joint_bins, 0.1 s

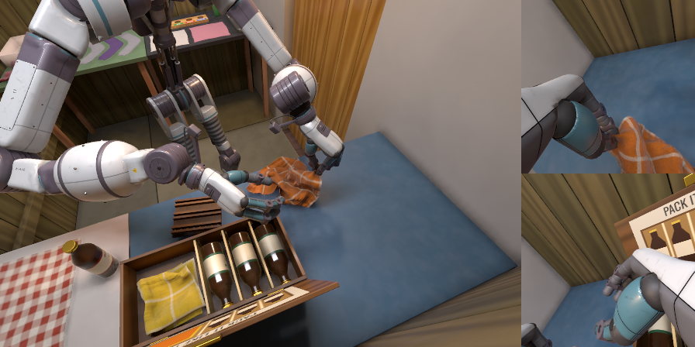R joints 33 57 -36 122 24 -35 110, 667 -164 227, 36 81 -47, 91 -40 0, 45, tips 21 25 153, 30 91 155, 6 91 154. L joints 48 19 -43 110 5 -103 60, 675 43 137, 1 0 -100, -95 -31 -1, 0, tips 21 -45 154, 31 -60 154, 6 -61 153. Torso joints 539. Base. Camera 898 -389 717, -47 40 -79, 70 71 -6

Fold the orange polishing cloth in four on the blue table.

128 128 128 128 128 128 128 96 128 128 128 128 128 128 128 128 128 135 128 130 128 136 124 123 0 128 128 128 128 128 128 128 128 128 128 128 128 128
